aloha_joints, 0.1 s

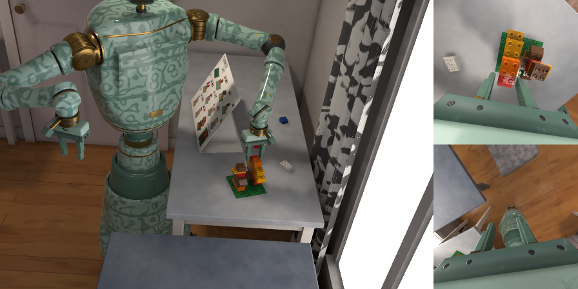R joints -10 77 23 133 133 -131 -41, 303 -399 310, 0 0 -100, -81 -59 0, 45. L joints 89 45 -117 97 100 -70 -125, 453 259 120, 0 1 -100, -34 -94 -1, 44. Torso joints 375. Base. Camera 1481 -812 1265, -61 52 -60, 60 79 7
[1.560, 0.788, -2.042, 1.694, 1.748, -1.230, -2.182, 0.40, -0.167, 1.345, 0.396, 2.314, 2.327, -2.285, -0.710, 0.41, 0.375, 0.000, 0.000, 0.000]

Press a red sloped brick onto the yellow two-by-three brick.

[1.560, 0.789, -2.041, 1.697, 1.744, -1.228, -2.180, 0.41, -0.169, 1.344, 0.399, 2.315, 2.329, -2.287, -0.709, 0.41, 0.375, 0.000, 0.000, 0.000]
